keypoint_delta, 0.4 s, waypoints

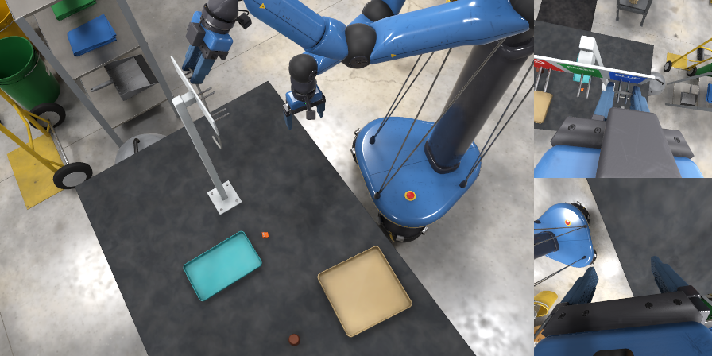R 2 1173 738, -1 100 -5, -93 -3 -37, 94. L -239 782 626, -53 79 -31, -51 0 86, 32. Camera 2155, -9 90 42, 100 10 0

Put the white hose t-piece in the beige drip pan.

R500500500 L499500500504500495498500504
